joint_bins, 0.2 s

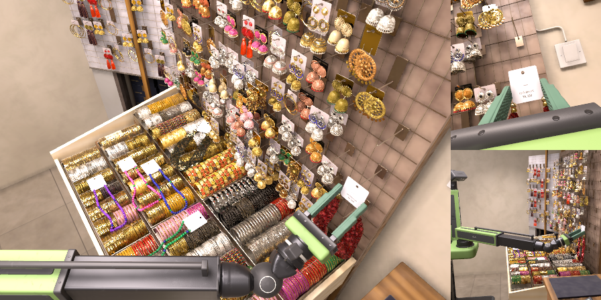R joints 36 294 128 -43 60, 941 -475 1159, 91 1 42, 0 -100 1, 55. Torso joints 552. Camera 468 -665 1760, 40 57 -72, 81 -58 0

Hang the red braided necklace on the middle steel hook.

127 130 127 129 129 122 128
